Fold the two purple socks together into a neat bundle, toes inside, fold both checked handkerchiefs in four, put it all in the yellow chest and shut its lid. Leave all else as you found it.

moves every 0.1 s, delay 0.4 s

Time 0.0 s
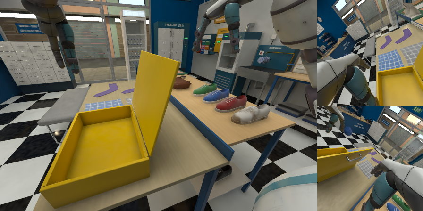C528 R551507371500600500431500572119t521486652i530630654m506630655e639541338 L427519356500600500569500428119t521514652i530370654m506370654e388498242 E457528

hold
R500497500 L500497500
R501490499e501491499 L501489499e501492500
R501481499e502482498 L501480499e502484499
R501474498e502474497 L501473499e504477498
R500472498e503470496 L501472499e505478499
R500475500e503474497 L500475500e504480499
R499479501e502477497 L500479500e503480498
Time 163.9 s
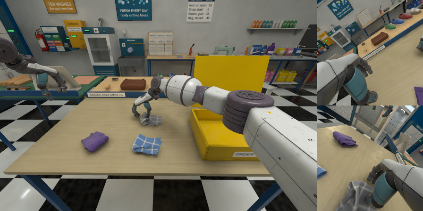C531 R475625418500600499401500517045t521526653i534591655m509591654e570556331 L371569389500600500501500400060t521482653i534402654m509401654e340528254 E500532

Ri500495500
Ri500494500m500495500
R500504500500500501500t500504500i500494500m500495500
Ri500494500m500495500
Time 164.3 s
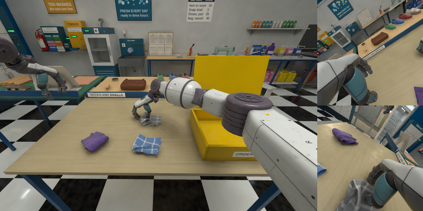C531 R475628418501600500402501518045t521526653i534591655m509591654e570558331 L371569389500600500501500400060t521482653i534402654m509401654e340528255 E500532

Rt500504500i500494500m500495500
Rt500505500i500494500m500495500
Ri500494500m500495500
Rt500506500i500494500m500495500
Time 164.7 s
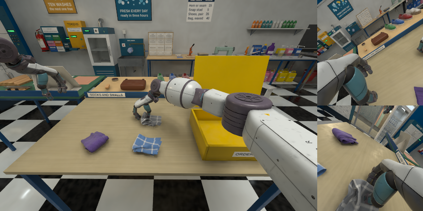C531 R475628418500600500402501518036t521527653i534584655m509584654e570558331 L371569389500600500501500400060t521482653i534402654m509401654e340528255 E500532

Rt500506500i500494500m500495500
Rt500506500i500494500m500495500
Rt501507500i500494500m500495500
Rt501502500i500493500m500495500
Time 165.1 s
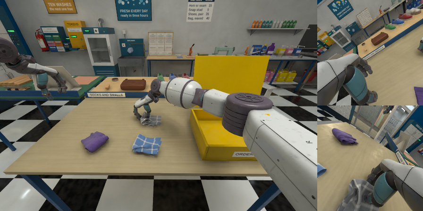C531 R475628418500600500402501518026t521530653i534575655m509577654e570558331 L371569389500600500501500400060t521482653i534402654m509401654e340528255 E500532

Ri499493499m500495500
Ri499493499m500495500
Rm500495500
R500504500m500495500
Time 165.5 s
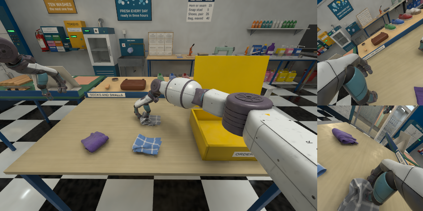C531 R475628418500600500402500518016t521534654i534569655m509571654e570558331 L371569389500600500501500400060t521482653i534402654m509401654e340528255 E500532

Rt501507499m500498499
Rt502517497i498494498m499495497
Rt503525493i497490496m499492495
Rt503524492i497490495m499491495
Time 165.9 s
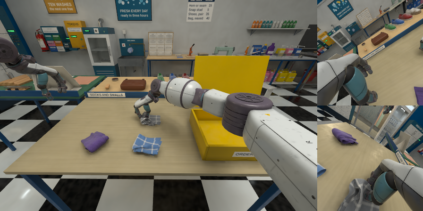C531 R475628418500600500402500518009t521534654i534561655m509565655e570558331 L371569389500600500501500400060t521482653i534402654m509401654e340528255 E500532

Rt503522493i497490496m499491496
hold
hold
Rt503522493m499491496
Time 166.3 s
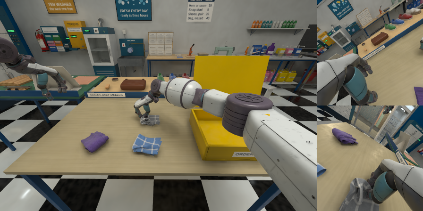C531 R475628418500600500402500518000t521541653i533559654m509561653e570558331 L371569389500600500501500400060t521482653i534402654m509401654e340528254 E500532

hold
Rm499491495
Rt503523493
Rt503523492
hold
R500499500m497490495
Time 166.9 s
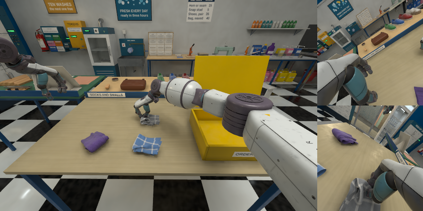C531 R475628418500600500402500518000t520542653i533559654m509560654e571558331 L371569389500600500501500400060t521482653i534402654m509401654e340528254 E500532

R500491500
R501480500500501500500t503523492
R504469500500502500500e509480500
R508462498500505500500e516474499
R513457497500509500500e524469497
